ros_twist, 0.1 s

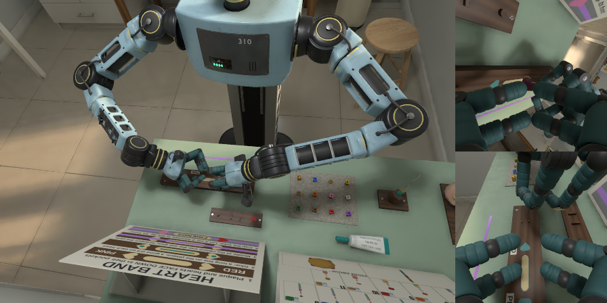R 395 -35 80, -9 84 -53, 100 8 -4, 19, tips 19 -18 109, 19 17 109, -19 17 109, -19 -18 109. L 415 3 94, 7 -73 -68, 40 -60 69, 5, tips 19 10 109, 19 -12 110, -19 -7 108, -19 8 108. Base. Camera 726 203 862, -46 -22 -86, -26 96 -10

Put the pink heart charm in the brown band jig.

right_twist: {linear: {x: 0.012, y: 0.018, z: 0.009}, angular: {x: 0.62, y: 0.09, z: -0.03}}
right_gripper: {position: 0.019}
right_thumb: {thumb_x: 0.000, thumb_y: 0.000, thumb_z: 0.000}
right_index: {index_x: 0.000, index_y: 0.000, index_z: 0.000}
right_middle: {middle_x: 0.000, middle_y: 0.000, middle_z: 0.000}
right_ring: {ring_x: 0.000, ring_y: 0.000, ring_z: 0.000}
left_twist: {linear: {x: -0.045, y: -0.002, z: 0.024}, angular: {x: -0.75, y: -0.47, z: -0.19}}
left_gripper: {position: 0.002}
left_thumb: {thumb_x: 0.000, thumb_y: 0.000, thumb_z: 0.000}
left_index: {index_x: 0.000, index_y: 0.000, index_z: 0.000}
left_middle: {middle_x: 0.000, middle_y: 0.000, middle_z: 0.000}
left_ring: {ring_x: 0.000, ring_y: 0.000, ring_z: 0.000}
cmd_vel: {linear: {x: 0.000, y: 0.000}, angular: {z: 0.00}}
